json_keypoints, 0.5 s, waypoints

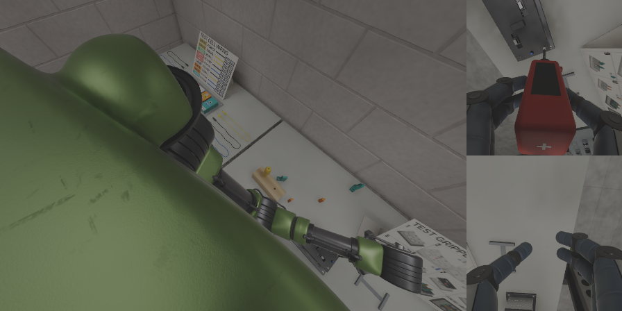R 251 -690 179, 0 0 -100, -99 -17 0, 30, tips 0 -24 146, 12 23 146, -12 23 146. L 356 -344 230, -8 -19 -98, 89 -45 1, 36, tips 0 27 144, 12 -27 146, -12 -26 146. Base. Camera 73 42 889, 29 33 -90, 75 -66 0
{"right": {"points": [250.5, -690.0, 299.0, 275.1, -686.0, 179.0, 226.1, -694.3, 179.0], "thumb": [0.0, -24.1, 145.7], "index": [11.5, 22.8, 146.4], "middle": [-11.5, 22.8, 146.4]}, "left": {"points": [366.3, -320.6, 347.3, 381.1, -356.6, 230.4, 331.3, -331.4, 229.7], "thumb": [0.0, 26.5, 144.3], "index": [11.5, -26.6, 146.0], "middle": [-11.5, -26.1, 145.8]}, "base": [0.0, 0.0, 0.000]}

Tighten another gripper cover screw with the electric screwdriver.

{"right": {"points": [251.1, -690.0, 298.9, 275.3, -686.0, 178.7, 225.5, -694.5, 179.0], "thumb": [0.0, -24.3, 145.8], "index": [11.5, 23.1, 146.0], "middle": [-11.5, 23.1, 146.0]}, "left": {"points": [366.0, -319.4, 338.1, 374.2, -352.3, 221.2, 337.6, -334.1, 220.6], "thumb": [0.0, 3.7, 136.3], "index": [11.5, -6.5, 140.2], "middle": [-11.5, -6.0, 139.2]}, "base": [0.4, 0.1, -0.001]}
